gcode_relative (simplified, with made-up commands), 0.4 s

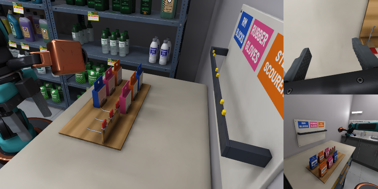R 443 -437 175, 26 -9 -96, 20 98 -3, 75. Camera 643 -777 481, 14 82 -55, 99 -12 6

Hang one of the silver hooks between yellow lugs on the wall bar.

G91 G1 X30.9 Y77.0 Z24.4 A-1.2 B-8.7 C-5.9 S45.8
